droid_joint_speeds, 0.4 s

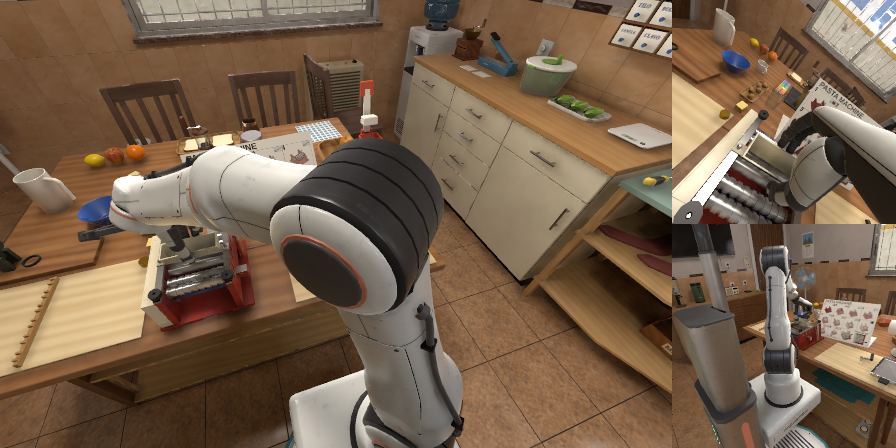R joints -41 12 105 -51 43 55, 572 357 173, 3 1 -100, 100 3 3, 63, tips 21 24 176, 34 109 178, 9 109 178, -14 57 93, -30 55 85. Torso joints 417. Base. Head -18 46. Camera 18 133 725, 66 -21 -72, -30 -95 0

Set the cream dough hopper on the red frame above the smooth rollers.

[-0.02, 0.33, -0.60, 0.25, 0.16, -0.52, 0.66, 0.000, 0.018, 0.000, 0.000, -0.018, 0.000, 0.000, -0.016, 0.000, 0.000, 0.000, 0.000, 0.000, 0.000, 0.000, 0.000, 0.000, 0.000, 0.000, 0.00, 0.00]
